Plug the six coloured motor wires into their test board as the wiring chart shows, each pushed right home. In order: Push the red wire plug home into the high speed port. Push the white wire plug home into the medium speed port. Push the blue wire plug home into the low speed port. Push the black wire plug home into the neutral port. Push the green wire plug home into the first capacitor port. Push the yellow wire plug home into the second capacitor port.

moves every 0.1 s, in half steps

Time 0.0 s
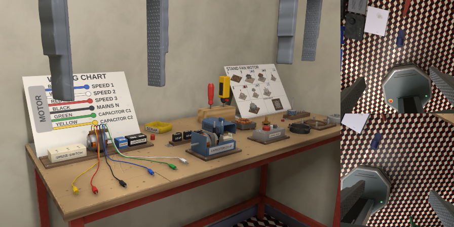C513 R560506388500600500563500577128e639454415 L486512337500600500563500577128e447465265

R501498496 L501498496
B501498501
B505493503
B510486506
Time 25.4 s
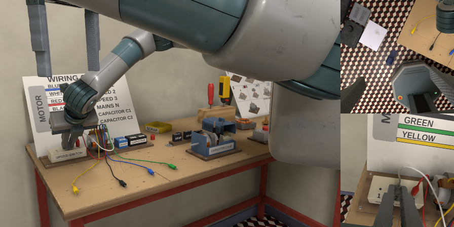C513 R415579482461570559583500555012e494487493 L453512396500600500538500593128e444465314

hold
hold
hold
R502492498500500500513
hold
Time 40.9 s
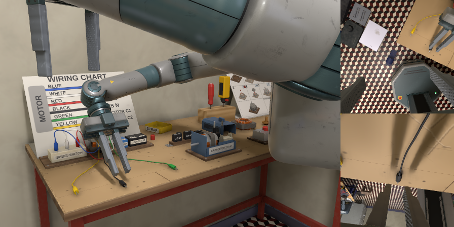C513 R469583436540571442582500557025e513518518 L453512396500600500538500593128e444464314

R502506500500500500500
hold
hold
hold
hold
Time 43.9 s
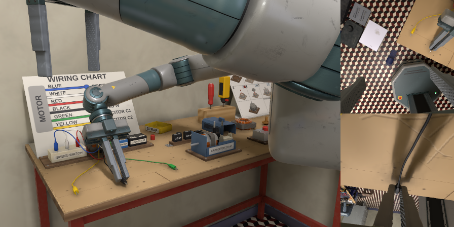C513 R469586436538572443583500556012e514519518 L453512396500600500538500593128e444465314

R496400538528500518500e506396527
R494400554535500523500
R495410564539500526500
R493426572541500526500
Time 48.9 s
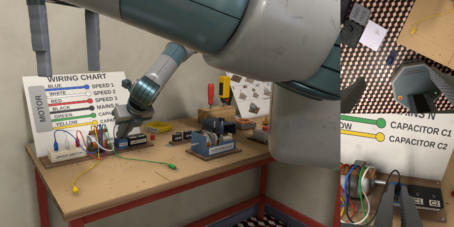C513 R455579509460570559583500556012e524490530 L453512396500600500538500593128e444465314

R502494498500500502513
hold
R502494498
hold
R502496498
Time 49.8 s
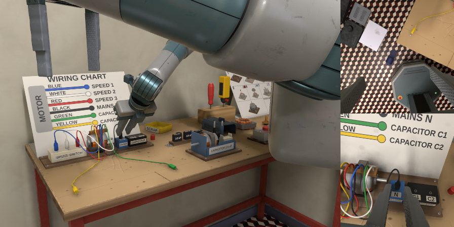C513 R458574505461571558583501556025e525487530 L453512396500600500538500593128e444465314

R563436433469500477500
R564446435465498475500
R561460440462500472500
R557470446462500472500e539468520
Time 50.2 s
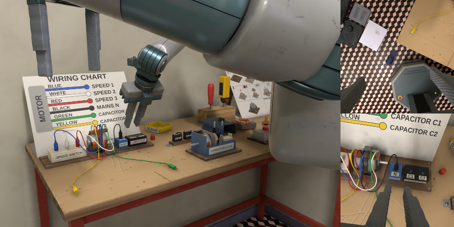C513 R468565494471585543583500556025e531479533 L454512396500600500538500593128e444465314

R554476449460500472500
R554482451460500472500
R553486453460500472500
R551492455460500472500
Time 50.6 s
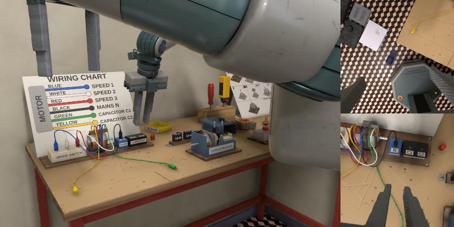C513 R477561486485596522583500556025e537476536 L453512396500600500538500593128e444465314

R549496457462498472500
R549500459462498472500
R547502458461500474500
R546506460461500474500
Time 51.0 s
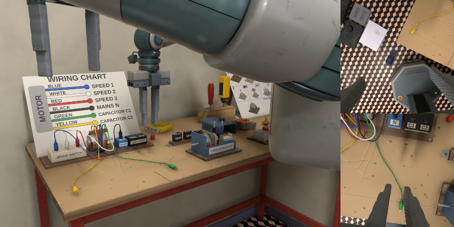C513 R485561479501600500582499557025e542480540 L453512396500600500538500593128e444465314

R546512462461500474500
R546516464460500472500e514538512
R544520464460500472500
R542522466461500474500
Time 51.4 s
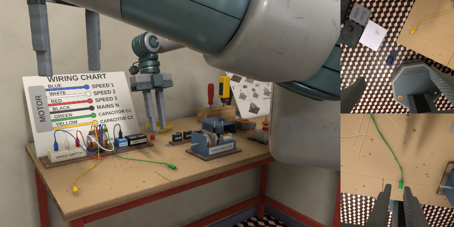C513 R492564473517596477582499557025e546486542 L453512396500600500538500593128e444465314

R539530467461500474500
R539538469461500474500
R537548471461498474500
R534558473463498474500
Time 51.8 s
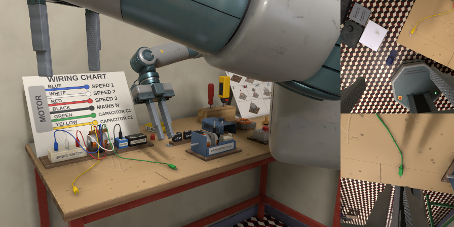C513 R499570468531585457582500558025e547496544 L454512396500600500538500593128e444465314

R530566478467500477500
R523568483472500482500
R514558490484500487500e487550490
R507544495e489528492
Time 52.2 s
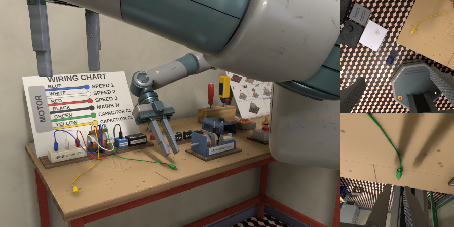C513 R502580465540573444582500558025e547508543 L453512396500600500538500593128e444465314

R505524497
hold
hold
hold
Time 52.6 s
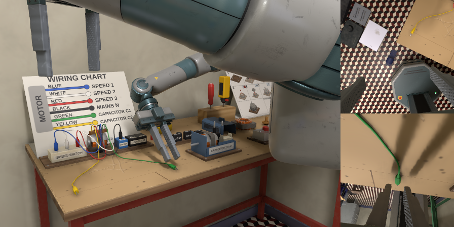C513 R503585464541571443581500558025e546509542 L454512396500600500538500593128e444465314

hold
R498510500500494502500
R498520498498490502500
R498524498
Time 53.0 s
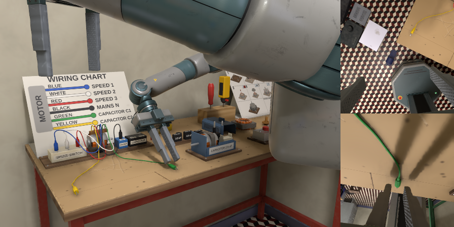C513 R503586465542571444580500560025e545510542 L454512396500600500538500593128e444465314

R500522498500494500500
R500516500
R502510498
hold
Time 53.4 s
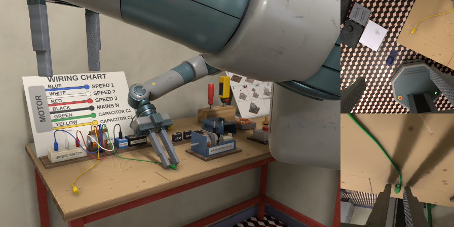C513 R503589465544571445578500562025e543512541 L453512396500600500538500593128e444465314

hold
R502498500500500500475
hold
hold
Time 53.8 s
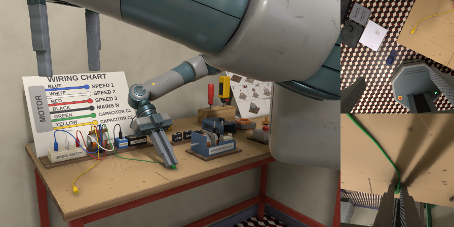C513 R503590465544571445578500562012e543512541 L453512396500600500538500593128e444465314

hold
R500494498
R500474500504500503500
R497448504507502505500
R490418513518502513500e508432511
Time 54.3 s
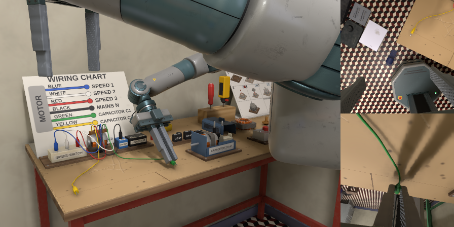C513 R502586465543572446579500562012e544510541 L453512396500600500538500593128e444465314

R482400524527502520500
R475398533535500525500
R470410540538502528500
R465426545540502528500
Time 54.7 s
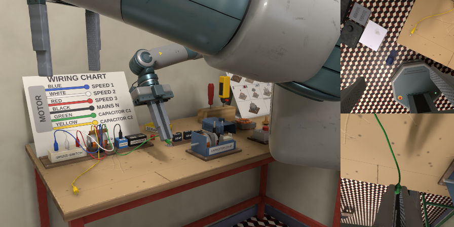C513 R498569471530588462579499561012e547495543 L454512396500600500538500593128e444465314

R462440549540502528500
R460450553540502528500
R460458553540502530500e503440494
R459464555540502530500e499448492
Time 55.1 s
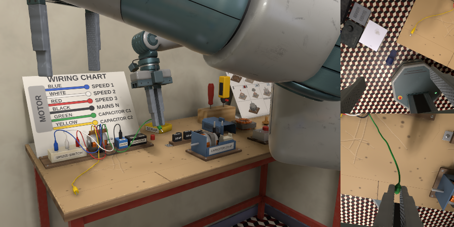C513 R491561480514598484580499559012e548485543 L453512396500600500538500593128e444465314

R458470554540502530500
R457478556540502528500
R455482558540502530500
R455488558542502531500
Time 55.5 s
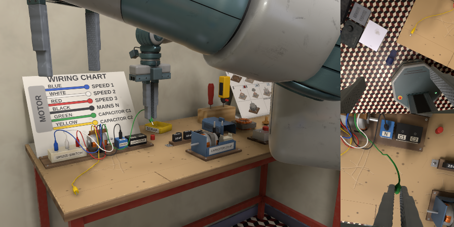C513 R483557490497600507581499558012e548478542 L453512396500600500538500593128e444465314

R455492558542502531500
R457498558542502531500
R455504558540502530500e481496491
R455510560540500530500
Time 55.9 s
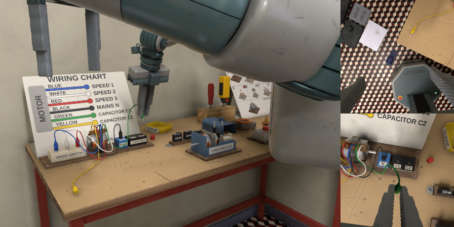C513 R477557499482594528582499557012e546477541 L453512396500600500538500593128e444465314

R455518558540500530500
R457532560542502531500
R459544559540502528500
R464554549535502525500
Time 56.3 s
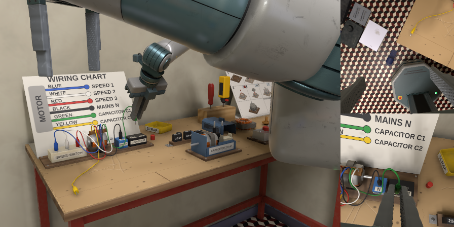C513 R468563511466579551583499556012e541480539 L453512396500600500538500593128e444465314

R470558538529500521500
R482554526518500515500
R490544515
R497526508
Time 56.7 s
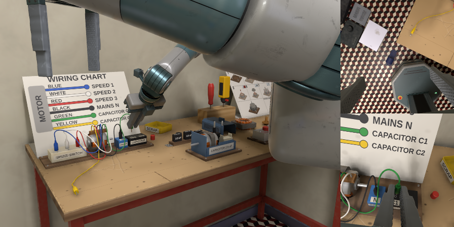C513 R464572515460571559583500556012e537489538 L453512396500600500538500593128e444465314

hold
hold
hold
R502506498502500500500
R503510496
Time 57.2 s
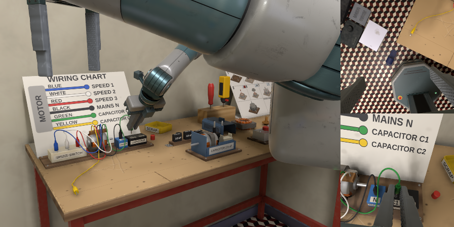C513 R464573515460571559583500556012e536490538 L453512396500600500538500593128e444465314

R503514496
R503512496
R502512498
R502512498
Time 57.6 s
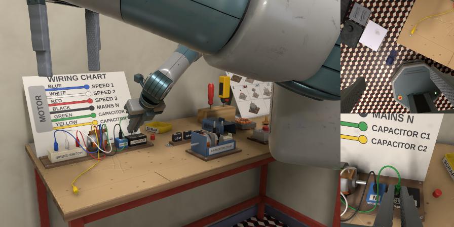C513 R464576515460570559583500556012e535492538 L453512396500600500538500593128e444465314

R502516500
R502522498e491512495
R502526498e491514495
R502528498e491514495
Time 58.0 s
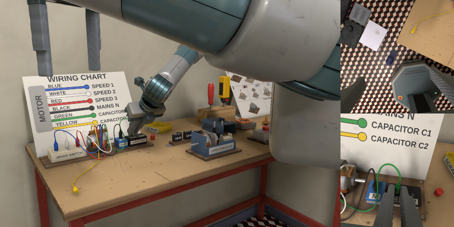C513 R464578515460569560583500556012e534493537 L454512396500600500538500593128e444465314

R502526500
R502526500
hold
R502518498
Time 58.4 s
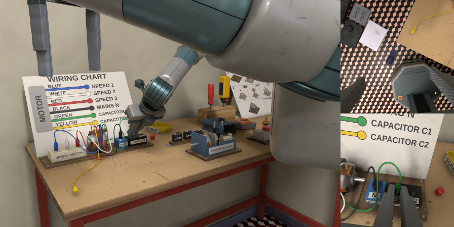C513 R464579515459568561583500556012e534494537 L454512396500600500538500593128e444465314

R502510498
R502502498
R502498498
R502496498
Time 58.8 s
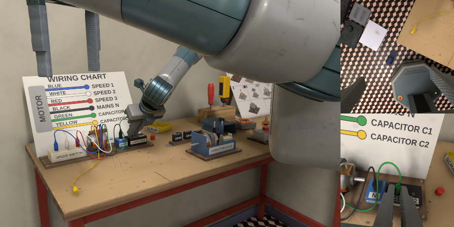C513 R464579515460569560583500556012e534493537 L453512396500600500538500593128e444465314

R502494498
hold
hold
R502494498500500500513
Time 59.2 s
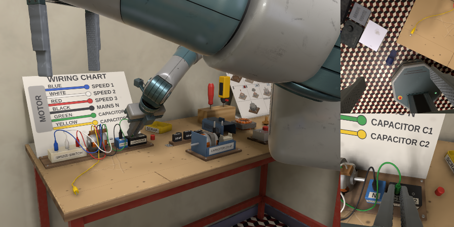C513 R464579515460570559583500556012e535493537 L453512396500600500538500593128e444465314

hold
hold
hold
R505490491
R511472477
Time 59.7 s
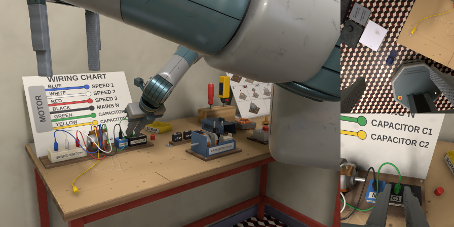C513 R465579515460570559583500556025e535493537 L453512396500600500538500593128e444465314

R515452452494502497500
R513438423483502489500
R507436402474502484500
R498442393465502479500
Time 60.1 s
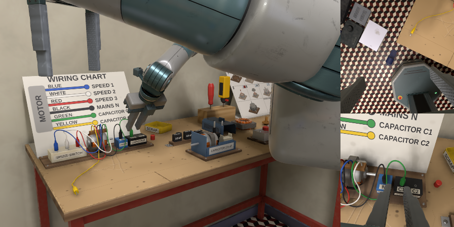C513 R466571507463574556583500555025e532487535 L454512396500600500538500593128e444465314

R490454391461502476500e468454471
R483464394459502474500e466466471
R479472396459502474500
R477478399459502476500
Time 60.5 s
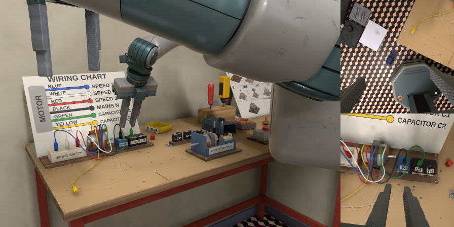C513 R464563487476590536584501554025e526481530 L453512396500600500538500593128e444465314

R474484401459502476500
R472488405459502476500
R469492406459502476500
R469498408459502476500
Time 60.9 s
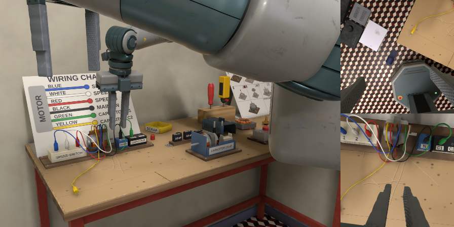C513 R460561472489598517585501553025e520482525 L453512396500600500538500593128e444465314

R469502408459502476500
R469506410459502478500e459538466
R469510412459502478500
R466512416459502478500
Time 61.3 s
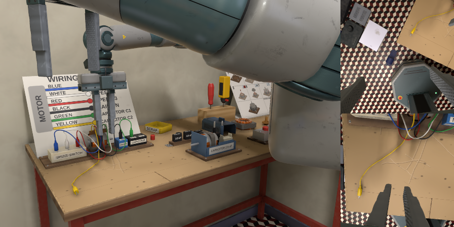C513 R453562455505599490586501551025e513488519 L453512396500600500538500593128e444465314

R466516418459502476500
R466522418459502476500
R467530420459502476500
R469536423459502478500
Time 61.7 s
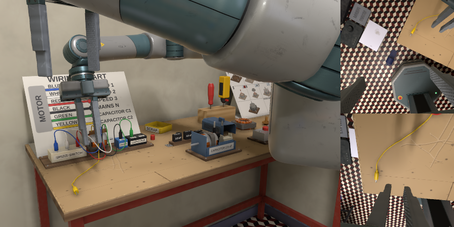C513 R447566442519592467587500550025e505499511 L453512396500600500538500593128e444465314

R470544427459502478500
R472552431461502478500
R474562442463502478500
R479568452468502481500
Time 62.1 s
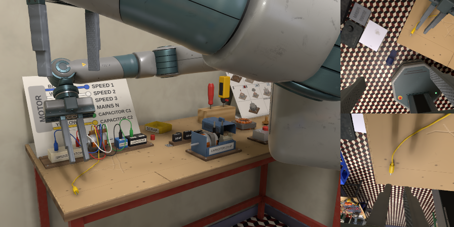C513 R441574430531579446587500549025e499513500 L453512396500600500538500593128e444465314

R489564468477502489500
R494552483489502494500
R499532494
R502516498
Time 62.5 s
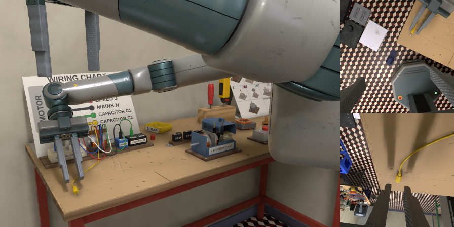C513 R439584426535571439587499549025e497523493 L453512396500600500538500593128e444465314

hold
hold
hold
R502510502500502500500
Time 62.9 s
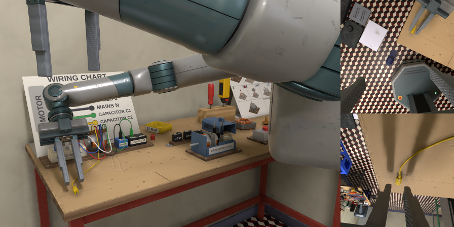C513 R439585426534571439587499548025e497523493 L453512396500600500538500593128e444465314

R504518503498504502500
R504524501
R504520501
R502514500
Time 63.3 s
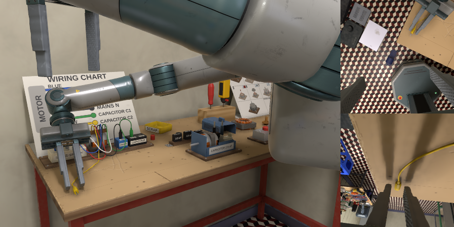C513 R439588426533571437588500547025e498526493 L453512396500600500538500593128e444465314

R502508500
R502504500
hold
hold
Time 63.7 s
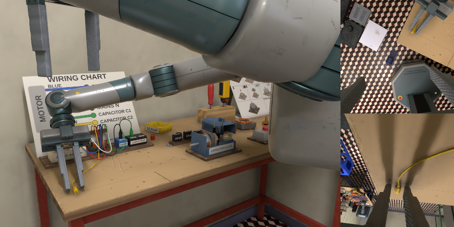C513 R439590426533571437588500547025e498526493 L453512396500600500538500593128e444465314

hold
R504498501500500500475
hold
hold
hold
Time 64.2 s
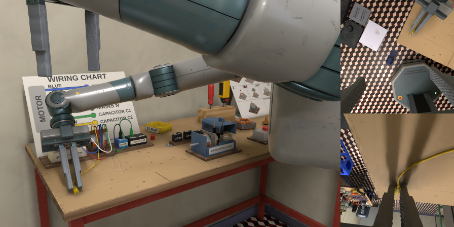C513 R439590426533571437588500547012e498526493 L453512396500600500538500593128e444465314

R504484503502500500500
R505460505506500503500
R510430518513500508500
R518406539524498516500e513414561
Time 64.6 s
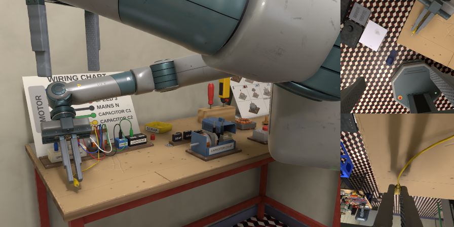C513 R440583427531574441588500547012e498523496 L453512396500600500538500593128e444465314

R527400561532498519500e525396575
R535404578537496522500
R539420591541496524500
R540432597543496525500
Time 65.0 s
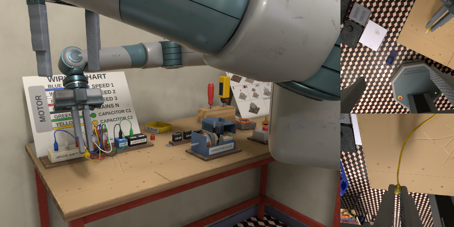C513 R445568440521589460587502549012e504505509 L453512396500600500538500593128e444465314

R541444603543498525500
R543452605543498525500
R543462607543498525500
R542468609543498525500
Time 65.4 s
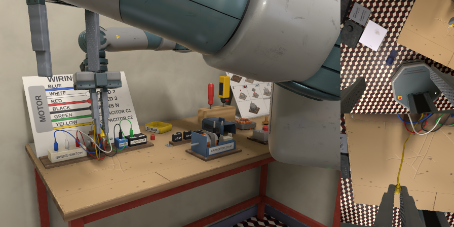C513 R452560458507598483587503550012e514491521 L453512396500600500538500593128e444465314

R542474611543498525500e560440547
R542478611543496525500
R542484611543496525500
R544490612543498525500
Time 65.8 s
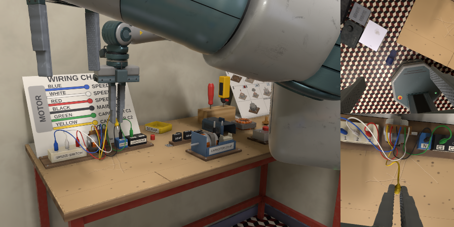C513 R459557477492599508585503552012e525482529 L453512396500600500538500593128e444465314

R542496613543498525500
R542502613545498525500
R538508613545498525500
R538516611545498525500
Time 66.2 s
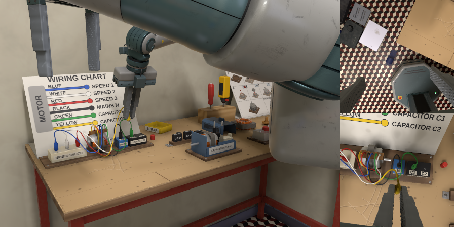C513 R466558497477592533584502554012e535480536 L453512396500600500538500593128e444465314

R536526609543498527500e550520530
R535538606543498527500
R528548595539498524500
R521558578534498519500
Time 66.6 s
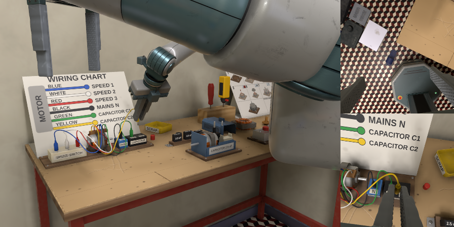C513 R471565514464577553583501555012e544485541 L454512396500600500538500593128e444465314

R512556556524498514500
R505550533515500508500
R502532516
R501516504
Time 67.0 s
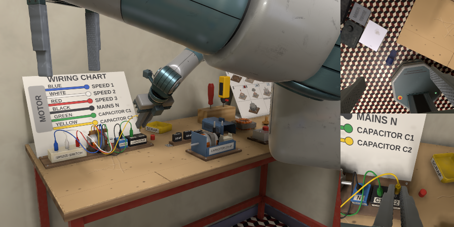C513 R472573520461571559583500555012e546492543 L453512396500600500538500593128e444465314

hold
R502500498
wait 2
R500502498
R501504496
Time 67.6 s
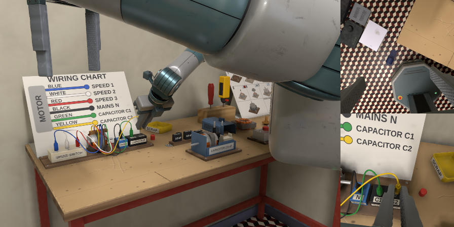C513 R472574520461571559583500555012e545493543 L453512396500600500538500593128e444465314

R501508496
R500508498
R500510498
R500512498
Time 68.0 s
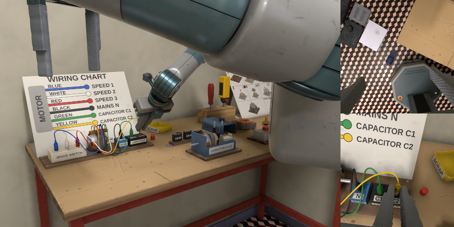C513 R472576520461571559583500555012e545494542 L453512396500600500538500593128e444465314

R502518498
R502522498
R502526498
R502528498500498500500
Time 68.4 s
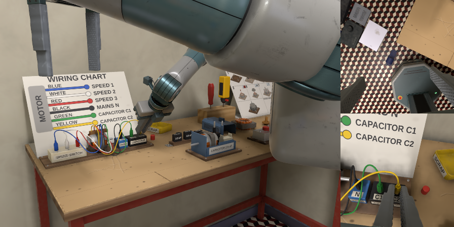C513 R472578520460570560583500555012e544496542 L454512396500600500538500593128e444465314

R502526498
R502524500
R502518498
R502516498
